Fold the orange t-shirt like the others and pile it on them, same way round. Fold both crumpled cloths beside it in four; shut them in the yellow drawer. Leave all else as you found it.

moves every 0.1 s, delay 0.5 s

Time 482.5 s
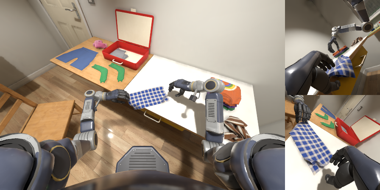C555 R550629346485598515431479569035t515522624i521572625m504572625r488572621l473574610e578627259 L468647341576565503436576498041t515481624i521425625m504425625r488424622l473422609e429628270 E500554

hold
hold
hold
L500501500t500505500i500494500m500495500r500495500l500495500
L501502500
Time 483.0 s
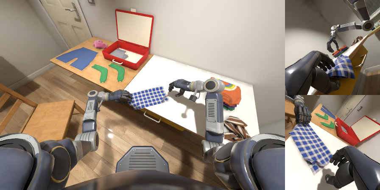C555 R550629346485598515431479569035t515522624i521572625m504572625r488572621l473574610e578627259 L471649341576565503435576498041t515481624i521425625m504425625r488424622l473422609e431628269 E500554

L502502501
L503502501
L504502500
L504502500
L504501500
L505500500
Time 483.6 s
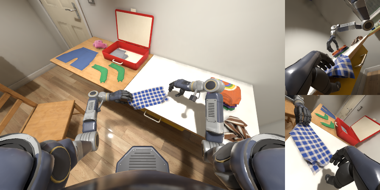C555 R550629346485598515431479569035t515522624i521572625m504572625r488572621l473574610e578627259 L472649341576565503435576498050t515485624i521420625m504420625r488420622l473418610e431628269 E500554

L506500500
L507500500
L507500499
L507500498
L508500497
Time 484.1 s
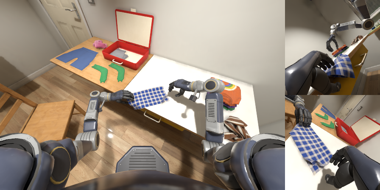C555 R550629346485598515431479569035t515522624i521572625m504572625r488572621l473574610e578627259 L474650342576565503435576498051t515486624i521420625m504420625r488419622l473417610e431628270 E500554

L508499496
L509499495
L510500494
L510500493
L509499492
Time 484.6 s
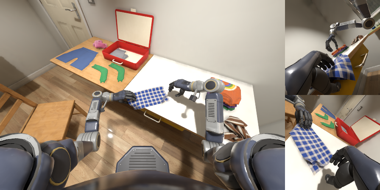C555 R550629346485598515431479569035t515522624i521572625m504572625r488572621l473574610e578627259 L478651342576565503435576498051t515486624i521420625m504420625r488419622l473417610e432628269 E500554

L506499494
hold
hold
hold
hold
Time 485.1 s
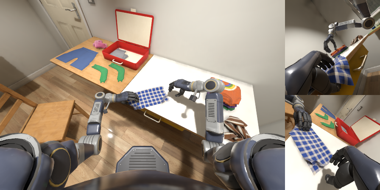C555 R550629346485598515431479569035t515522624i521572625m504572625r488572621l473574610e578627259 L483651339576565503435576498051t515486624i521420625m504420625r488419622l473417610e434630266 E500554

L499499497
L498498495
L497497494
L497496495
L497495497
L498494499
L498493499
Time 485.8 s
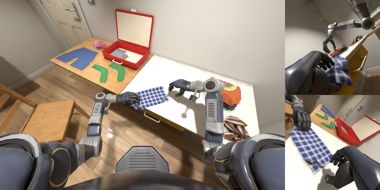C555 R550629346485598515431479569035t515522624i521572625m504572625r488572621l473574610e578627259 L484651338576565503435576498051t515486624i521420625m504420625r488419622l473417610e435631265 E500554

L498492499
L498492500
L498491500
L499491500
L499491500
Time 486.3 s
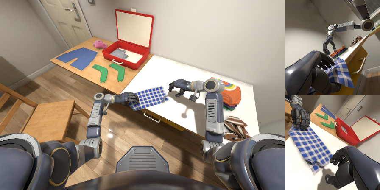C555 R550629346485598515431479569035t515522624i521572625m504572625r488572621l473574610e578627259 L483649336576565503435576498051t515486624i521420625m504420625r488419622l473417610e435631263 E500554

L499491500
L499491501
L499494500
hold
hold
